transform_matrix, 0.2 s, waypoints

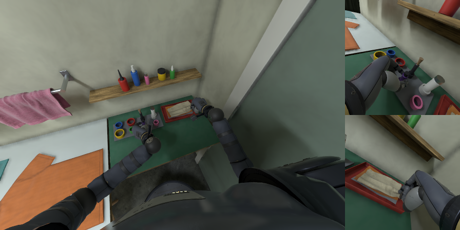R 560 -250 76, 40 10 -91, 91 6 41, 0, tips 21 44 80, 18 48 124, 6 44 74, -10 40 66, -23 39 59. L 523 69 61, 78 -25 -57, -31 -95 0, 6, tips 15 -32 124, 16 -61 125, 7 -45 62, -10 -42 56, -22 -42 51. Base. Camera 122 -17 652, 58 -14 -81, -23 -97 0
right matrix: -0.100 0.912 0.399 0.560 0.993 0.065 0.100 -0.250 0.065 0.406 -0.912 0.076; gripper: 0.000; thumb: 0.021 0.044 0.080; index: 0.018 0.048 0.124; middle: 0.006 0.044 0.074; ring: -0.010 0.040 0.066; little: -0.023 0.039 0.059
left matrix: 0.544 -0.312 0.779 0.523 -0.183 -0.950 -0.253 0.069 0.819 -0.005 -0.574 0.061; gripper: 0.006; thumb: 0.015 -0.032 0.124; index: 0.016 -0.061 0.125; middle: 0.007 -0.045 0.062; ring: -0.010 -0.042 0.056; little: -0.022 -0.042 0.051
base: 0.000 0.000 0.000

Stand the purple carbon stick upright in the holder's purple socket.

right thumb: 0.022 0.044 0.081; index: 0.018 0.047 0.124; middle: 0.006 0.044 0.075; ring: -0.010 0.040 0.067; little: -0.023 0.039 0.060
left matrix: 0.544 -0.312 0.779 0.524 -0.183 -0.950 -0.253 0.070 0.819 -0.005 -0.574 0.057; gripper: 0.000; thumb: 0.016 -0.040 0.121; index: 0.017 -0.053 0.123
